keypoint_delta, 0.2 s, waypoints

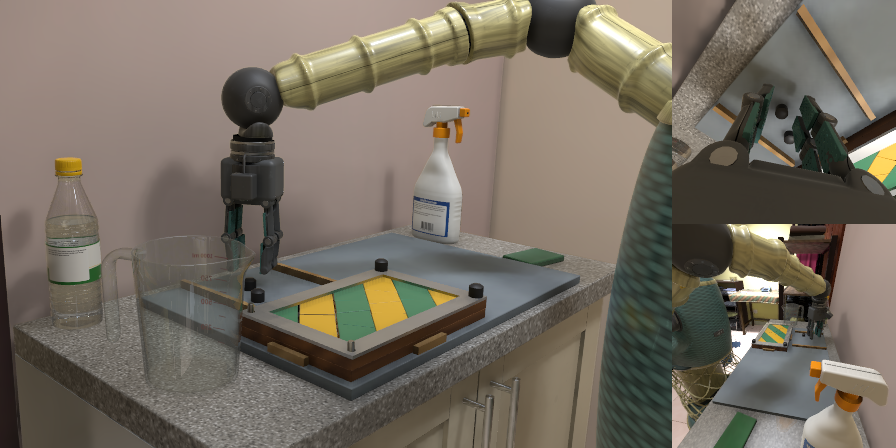R -115 279 973, 0 100 -1, 98 0 -20, 37. Camera 339, 1 23 97, 100 -3 0

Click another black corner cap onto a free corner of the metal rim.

R500522499
